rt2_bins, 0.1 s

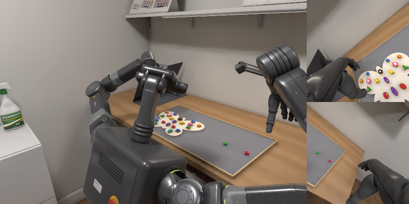R 436 -275 245, 0 0 -100, 100 0 0, 96, tips 15 -12 123, 21 106 124, 4 106 125, -13 107 122, -28 104 102. L 549 333 162, 0 0 -100, -100 0 0, 65, tips 15 -7 125, 23 -87 126, 6 -86 125, -10 -41 66, -21 -39 59. Base. Camera -215 -515 561, 58 73 -36, 77 -63 -6

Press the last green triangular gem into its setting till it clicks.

1 128 128 128 128 128 128 0 128 128 128 128 128 128 128 128 128 128 128 128 128 128 128 128 128 128 128 128 128 82 128 128 128 128 128 128 128 128 128 128 128 128 128 128 128 128 128 128
